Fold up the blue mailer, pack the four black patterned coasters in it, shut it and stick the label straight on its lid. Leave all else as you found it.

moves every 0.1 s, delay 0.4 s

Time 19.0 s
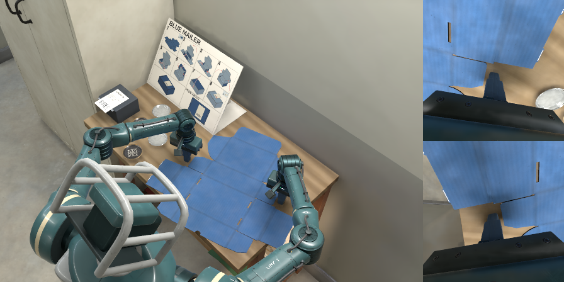C550 R562836462500600500413500549000e564768388 L478836508499600499413500548000e414769473

R499502501 L501502499
R497501502 L503501498
R495501503 L506501497
R494501504 L507501496
R494501503 L505501497
R496501502501500500500 L503501498
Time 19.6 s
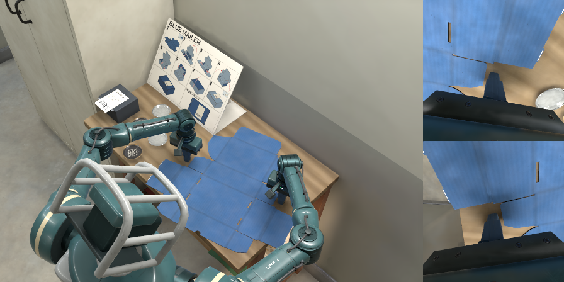C550 R562836462500600499413500549000e564768388 L478836508499600500412499548000e414769473

hold
hold
R498501501 L502501499
R497500501 L502500498
R497496501 L502496498
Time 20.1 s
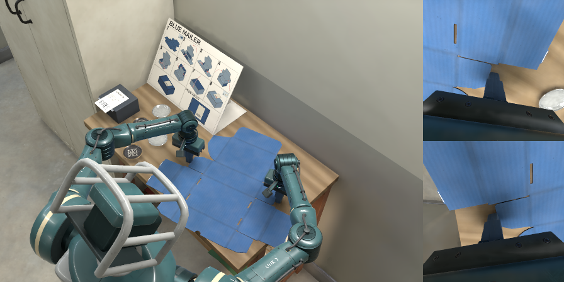C550 R560836463501600500413501549000e563768389 L480836507499600500412499548000e415769472

R496491501 L502491498
R495485502 L504485498
R493482503 L506481497
R491480505 L510480495
R488480506 L512481493
R486483508 L515483492
R484486509 L517485491e510490498
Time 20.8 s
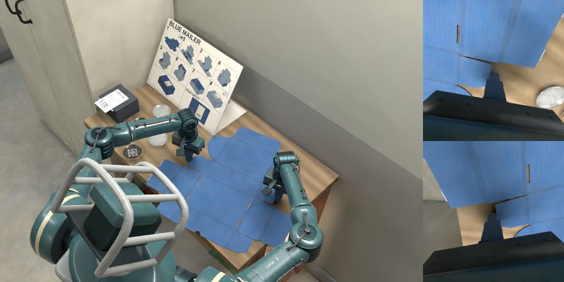C550 R559832463501600500413501549000e563766389 L480831507498600500412499548000e415766473

R482489510502499504500 L518488490498500496500
R481492510503500506500 L519492489497500494500
R481494511504500507500e497499504 L519495489496500493500
R481497511504500508500e497499503 L519497489496500492500
R482501511504500508500 L519500490496500492500
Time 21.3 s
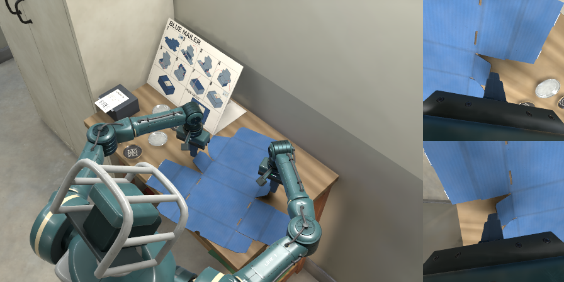C550 R553822466500600500413500549000e561763392 L487821503499600500412500548000e419762472

R482504510505500508500 L519504490495500492500
R483507510505500508500 L518507491495500491500
R485509509504500507500 L516510492496500492500
R487512508503500505500 L512512492
R490513506501500502500 L510513494499500499500
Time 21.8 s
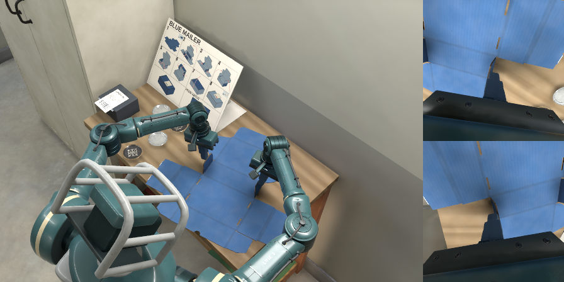C550 R543820472488599506413486548000e559763394 L496820498512599493413514548000e421763472

R492514504499500499500 L509514495500500500500
R494515504499500498500 L506515497501500501500
R497516503 L503516498
R498515501 L502515499
R499510500 L501510500
